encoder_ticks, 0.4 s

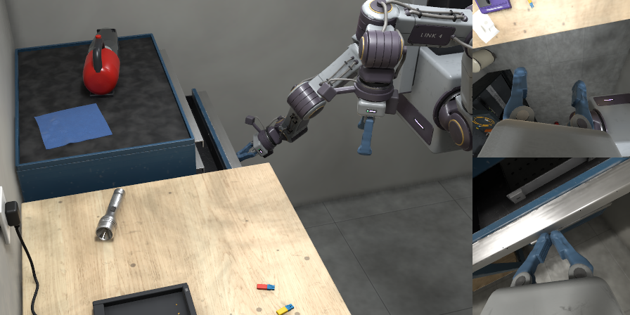R joints 60 -8 -40 82 22 61 -110, 376 -422 60, 77 -21 -60, -26 -96 0, 0. L joints 169 12 12 81 82 -77 83, 344 303 600, 3 -1 -100, -42 -91 -1, 72. Torso joints 514. Base. Camera 843 1209 1275, -22 -78 -58, -96 27 0
2726,1962,1589,2978,2294,2747,800,0,3971,2179,2185,2975,2978,1176,2997,72,514,0,0,2048

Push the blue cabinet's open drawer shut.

2711,1990,1467,2715,2162,2522,769,0,3970,2178,2184,2974,2977,1175,2996,72,514,0,0,2048
